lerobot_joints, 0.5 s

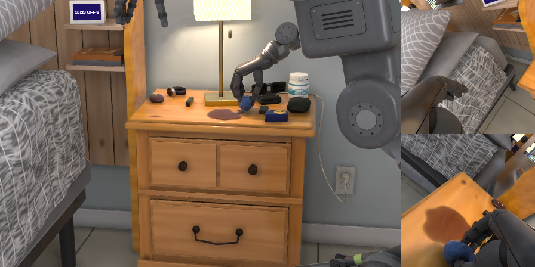R joints 22 62 -26 85 88 -35 -36, 512 -416 41, 10 6 -99, 87 47 12, 18, tips 16 26 125, 22 60 126, 4 59 126, -13 53 122, -27 54 109. L joints 108 8 -91 84 -121 82 -102, 599 -58 307, 0 0 -100, -100 0 0, 96, tips 15 12 123, 21 -106 124, 4 -106 125, -13 -107 122, -28 -104 102. Torso joints 146. Camera -396 1256 549, 51 -80 -31, -84 -53 0
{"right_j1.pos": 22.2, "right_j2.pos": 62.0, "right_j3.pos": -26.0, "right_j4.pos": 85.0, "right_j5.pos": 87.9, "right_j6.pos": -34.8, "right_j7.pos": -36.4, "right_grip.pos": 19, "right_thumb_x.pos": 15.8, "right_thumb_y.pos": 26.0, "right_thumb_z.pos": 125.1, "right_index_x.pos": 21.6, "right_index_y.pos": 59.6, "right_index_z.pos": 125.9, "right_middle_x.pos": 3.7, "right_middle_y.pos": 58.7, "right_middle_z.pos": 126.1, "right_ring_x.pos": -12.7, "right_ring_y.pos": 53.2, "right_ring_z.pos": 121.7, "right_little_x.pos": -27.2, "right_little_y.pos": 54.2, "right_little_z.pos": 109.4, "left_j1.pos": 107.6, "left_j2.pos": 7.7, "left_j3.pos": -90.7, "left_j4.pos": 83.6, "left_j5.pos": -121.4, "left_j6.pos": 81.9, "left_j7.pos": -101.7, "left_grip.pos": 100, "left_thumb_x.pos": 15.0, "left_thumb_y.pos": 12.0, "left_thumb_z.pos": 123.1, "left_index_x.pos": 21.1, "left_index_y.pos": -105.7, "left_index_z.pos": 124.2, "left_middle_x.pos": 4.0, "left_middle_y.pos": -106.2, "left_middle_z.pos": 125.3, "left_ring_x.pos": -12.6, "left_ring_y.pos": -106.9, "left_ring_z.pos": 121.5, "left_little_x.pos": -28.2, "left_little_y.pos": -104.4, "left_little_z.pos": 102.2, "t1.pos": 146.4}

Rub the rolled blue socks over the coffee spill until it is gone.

{"right_j1.pos": 29.2, "right_j2.pos": 54.5, "right_j3.pos": -29.4, "right_j4.pos": 78.1, "right_j5.pos": 83.1, "right_j6.pos": -36.5, "right_j7.pos": -36.9, "right_grip.pos": 3, "right_thumb_x.pos": 15.1, "right_thumb_y.pos": 31.0, "right_thumb_z.pos": 124.5, "right_index_x.pos": 21.3, "right_index_y.pos": 57.5, "right_index_z.pos": 125.4, "right_middle_x.pos": 3.8, "right_middle_y.pos": 56.7, "right_middle_z.pos": 125.4, "right_ring_x.pos": -12.9, "right_ring_y.pos": 52.5, "right_ring_z.pos": 121.8, "right_little_x.pos": -27.0, "right_little_y.pos": 54.2, "right_little_z.pos": 109.4, "left_j1.pos": 107.5, "left_j2.pos": 7.6, "left_j3.pos": -90.8, "left_j4.pos": 83.2, "left_j5.pos": -121.3, "left_j6.pos": 81.8, "left_j7.pos": -101.9, "left_grip.pos": 100, "left_thumb_x.pos": 15.0, "left_thumb_y.pos": 12.0, "left_thumb_z.pos": 123.1, "left_index_x.pos": 21.1, "left_index_y.pos": -105.7, "left_index_z.pos": 124.2, "left_middle_x.pos": 4.0, "left_middle_y.pos": -106.2, "left_middle_z.pos": 125.3, "left_ring_x.pos": -12.6, "left_ring_y.pos": -106.9, "left_ring_z.pos": 121.5, "left_little_x.pos": -28.2, "left_little_y.pos": -104.4, "left_little_z.pos": 102.2, "t1.pos": 146.2}
